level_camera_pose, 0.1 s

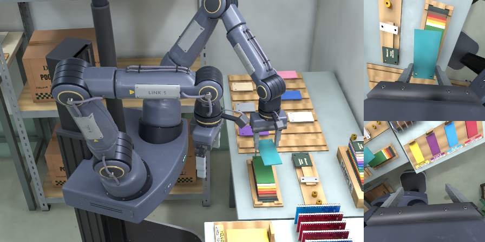R 36 856 966, 0 100 0, -34 0 -94, 110. L 238 1072 1269, 0 100 0, -99 0 -12, 57. Base. Camera 1170, -2 61 80, 100 4 0
R509714491500600500466500406110 L560768567500600500401500488057 B500500500

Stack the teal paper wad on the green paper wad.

L557770565500600500400500498047
